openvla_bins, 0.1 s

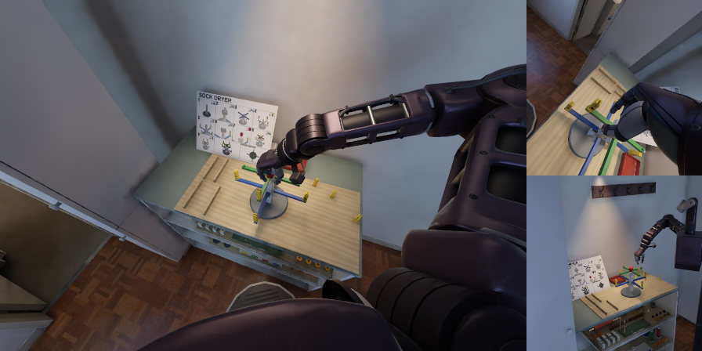R 21 13 503, 11 60 79, -92 -24 31, 12, tips 13 22 104, 13 57 106, 5 36 62, -8 34 55, -18 33 49. Base. Camera 711, 0 -60 -80

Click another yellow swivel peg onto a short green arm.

146 125 135 124 136 125 40 128 128 128 128 128 128 128 128 128 128 128 128 128 128 128 128 128 128
